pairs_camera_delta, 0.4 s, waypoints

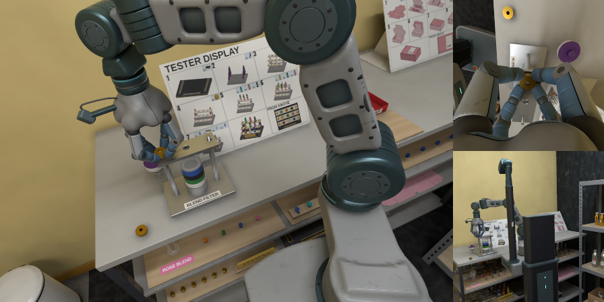R -151 -3 562, 10 71 70, 29 -69 66, 23, tips 0 -22 156, 20 0 157, 0 20 157, -22 0 157. Base. Camera 553, -11 -71 -69

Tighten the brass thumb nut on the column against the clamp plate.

position x=+2 y=+0 z=-2 rotation rx=+2.7 ry=+17.4 rz=+17.0 grip=-14 thumb thumb_x=+0 thumb_y=+0 thumb_z=+0 index index_x=-1 index_y=+0 index_z=+0 middle middle_x=+0 middle_y=-1 middle_z=-1 ring ring_x=+1 ring_y=+0 ring_z=+0
